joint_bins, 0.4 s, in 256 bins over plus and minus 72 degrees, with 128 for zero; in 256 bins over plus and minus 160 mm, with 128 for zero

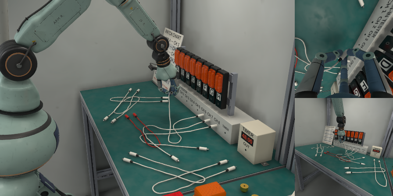R joints -6 38 96 6 21 7, 588 82 128, 30 9 -95, 95 -12 29, 11, tips 0 -12 146, 14 9 145, -11 7 146. Torso joints 280. Base. Camera 24 -1136 681, 32 86 -40, 94 -35 -2

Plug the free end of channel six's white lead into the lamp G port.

137 119 160 116 69 168 0 128 131 126 125 126 126 131 126 125 128 128 128 128
